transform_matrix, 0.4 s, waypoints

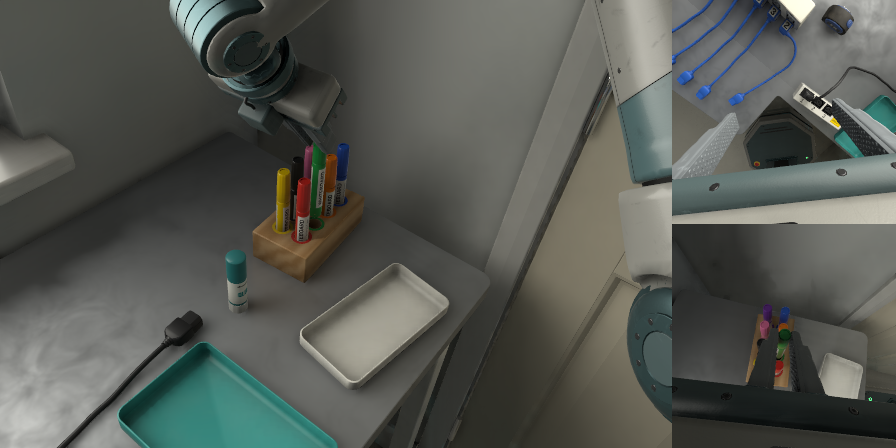R 285 -653 201, -43 -45 -78, -72 69 0, 16. L 626 -123 295, 0 0 -100, 0 -100 0, 128. Camera 422 -74 611, -21 -70 -68, -97 21 8
right matrix: -0.544 -0.719 -0.432 0.285 -0.561 0.695 -0.450 -0.653 0.624 -0.002 -0.781 0.201; gripper: 0.016
left matrix: 1.000 0.001 -0.003 0.626 0.001 -1.000 0.002 -0.123 -0.002 -0.002 -1.000 0.295; gripper: 0.128

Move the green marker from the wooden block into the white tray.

right matrix: -0.542 -0.718 -0.436 0.284 -0.559 0.696 -0.450 -0.653 0.627 0.000 -0.779 0.289; gripper: 0.000
left matrix: 1.000 0.001 -0.001 0.627 0.001 -1.000 0.001 -0.123 -0.001 -0.001 -1.000 0.295
